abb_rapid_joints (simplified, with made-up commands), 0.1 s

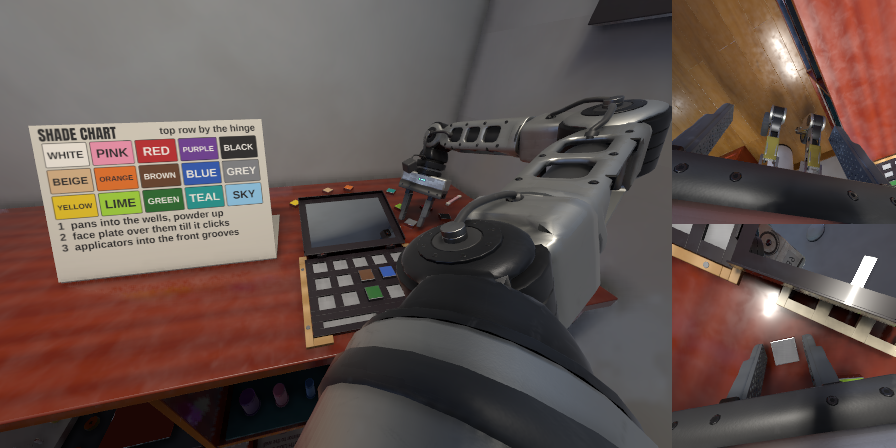R joints 62 120 -81 81 -57 86 -119, 158 -617 21, 7 32 -94, 97 -22 0, 42. L joints 139 27 -115 81 -49 97 -133, 442 147 253, 0 0 -100, 0 -100 0, 110. Torso joints 219. Base. Head -60 34. Camera 84 -77 351, 41 -72 -57, -87 -50 0
T_ROB_R: MoveAbsJ [62.4,119.7,-80.9,81.3,-57.1,86.4,-118.5], v10, fine, tool0;
T_ROB_R: g_MoveTo 41.8;
T_ROB_L: MoveAbsJ [138.6,27.4,-115.3,81.3,-48.8,97.4,-133.2], v10, fine, tool0;
T_ROB_L: g_MoveTo 110.0;
Set_torso [219.4];
Set_base [0.0,0.0,0.0];
Set_head [-60.3,34.4];

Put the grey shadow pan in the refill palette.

T_ROB_R: MoveAbsJ [62.6,120.0,-81.3,81.9,-57.3,85.6,-118.5], v30, fine, tool0;
T_ROB_R: g_MoveTo 41.2;
Set_head [-60.1,34.4];
